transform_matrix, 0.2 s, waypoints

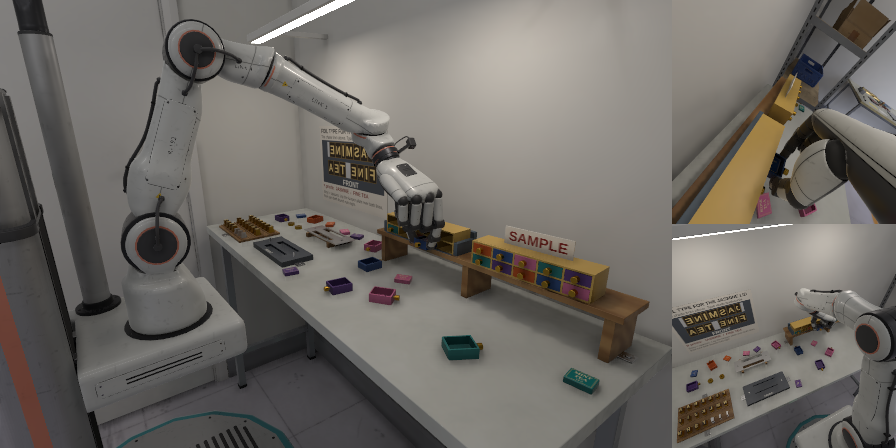R 592 -203 117, 9 -2 -100, -7 -100 1, 19, tips 21 40 176, 22 96 178, 9 64 89, -15 60 80, -31 59 73. Base. Camera -42 -792 405, 53 80 -28, 82 -57 -4
matrix: 0.994 -0.067 0.091 0.592 -0.065 -0.998 -0.019 -0.203 0.092 0.013 -0.996 0.117; gripper: 0.019; thumb: 0.021 0.040 0.176; index: 0.022 0.096 0.178; middle: 0.009 0.064 0.089; ring: -0.015 0.060 0.080; little: -0.031 0.059 0.073
base: 0.000 0.000 0.000

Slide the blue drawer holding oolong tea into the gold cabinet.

matrix: 0.993 -0.067 0.093 0.592 -0.065 -0.998 -0.019 -0.203 0.094 0.013 -0.995 0.118; gripper: 0.005; thumb: 0.021 0.041 0.176; index: 0.022 0.094 0.177; ring: -0.015 0.061 0.079
